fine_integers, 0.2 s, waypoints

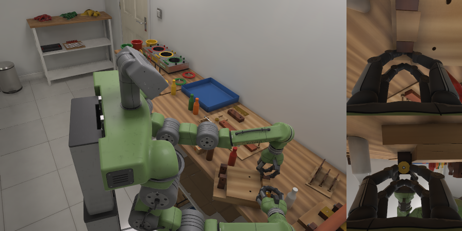R 577 -162 82, 46 82 -34, -87 49 -1, 19, tips 19 -18 145, 18 17 145, -18 5 144, -18 -5 143. L 633 -57 69, -1 0 -100, -89 46 1, 6, tips 18 11 144, 18 -11 145, -18 -4 146, -18 5 145. Base. Camera -41 -665 961, 25 76 -59, 96 -29 4
57651,-16210,8194,-10114,17063,6901,1859,1856,-1770,14533,1842,1689,14529,-1842,477,14373,-1842,-488,14344,63308,-5747,6874,16277,-26777,-163,618,1819,1108,14428,1842,-1110,14481,-1842,-388,14588,-1842,458,14548,0,0,0

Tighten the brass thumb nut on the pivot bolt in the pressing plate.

58436,-16544,7978,-7686,18976,10849,403,1855,622,13374,1842,-1733,12658,-1842,-2324,12573,-1842,2352,12549,63341,-5698,6906,16282,-26767,-174,0,1832,-2696,11623,1842,4097,9280,-1842,4806,8803,-1842,-4735,8961,-5,8,-1
